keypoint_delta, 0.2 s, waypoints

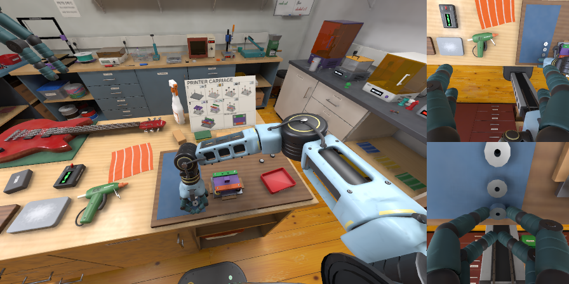R -65 540 200, 5 95 -29, 99 0 16, 19, tips 18 -17 131, 19 18 131, -19 7 128, -19 -8 128. L -372 97 282, 0 100 0, 98 0 17, 112, tips 19 66 131, 19 -66 131, -19 -66 131, -19 66 131. Base. Head -10 45. Camera 1448, 0 71 70, 100 0 0

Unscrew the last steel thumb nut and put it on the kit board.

R505461503487501499517501505t500491500i500509500m500514502r500488502 L500500500501500500501499500 B500500500
